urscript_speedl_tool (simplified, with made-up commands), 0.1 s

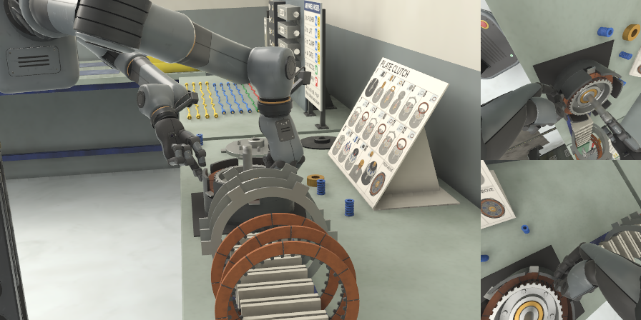R 55 380 1148, -30 79 54, 43 62 -66, 2, tips 17 40 122, 24 59 126, 6 58 126, -14 43 57. L -109 371 1274, 49 -7 -87, -3 -100 6, 0, tips 35 -78 95, 29 -109 120, 6 -40 65, -13 -38 59. Base. Camera 493, -1 29 96, 100 4 0

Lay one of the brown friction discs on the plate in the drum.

right: speedl(in_tool([-0.003, 0.007, -0.149, -0.10, 0.07, 0.07]), a=5)
right: rq_move(216)
right: set_thumb([0.000, -0.070, 0.007])
right: set_index([0.012, 0.058, -0.008])
right: set_middle([0.000, 0.052, -0.009])
right: set_ring([-0.001, -0.011, 0.040])
left: speedl(in_tool([0.000, 0.000, 0.000, 0.00, 0.00, 0.00]), a=5)
left: rq_move(255)
left: set_thumb([0.000, 0.000, 0.000])
left: set_index([0.000, 0.002, 0.010])
left: set_middle([0.000, 0.000, 0.000])
left: set_ring([0.000, 0.000, 0.000])
set_base([0.000, 0.000, 0.00])
